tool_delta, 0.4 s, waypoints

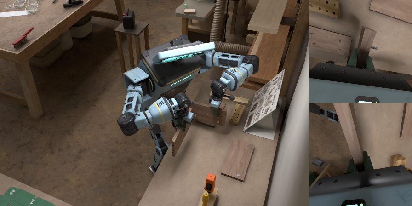R 94 1293 1180, 0 100 -1, 91 -1 -42, 18. L 310 1339 1343, 0 100 -1, -42 0 -91, 18. Base. Camera 2312, -3 68 73, 100 5 0

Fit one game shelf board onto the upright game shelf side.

R502500498500500500482 L512497545500499500482 B500500500
